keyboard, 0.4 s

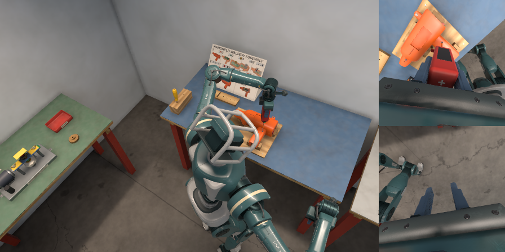R 421 1313 364, 0 100 0, 85 0 -53, 38. L 287 1193 951, -1 100 0, -10 0 -100, 42. Base. Camera 1471, -10 80 60, 99 12 0

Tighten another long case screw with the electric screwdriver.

L> f13 s1 x10
